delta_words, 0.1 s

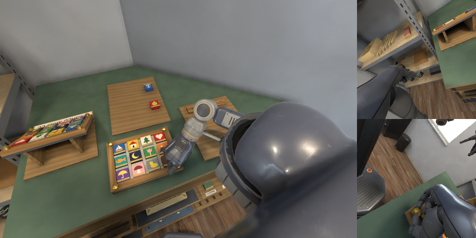R -5 569 269, -13 99 3, -64 -6 -76, 5, tips 17 32 105, 18 61 107, 7 43 70, -10 41 62, -22 40 57. L -482 387 -58, 0 100 0, 68 0 -73, 96, tips 15 12 123, 21 -106 124, 4 -106 125, -13 -107 122, -28 -104 102. Base. Head -43 49. Camera 591, 0 75 66, 100 0 0

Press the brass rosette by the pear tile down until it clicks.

R down 13 tipaway 0 close 5t501503499i501494498m500500499r500500499l501500499 L away 1 tipaway 0 B500500500 E501500
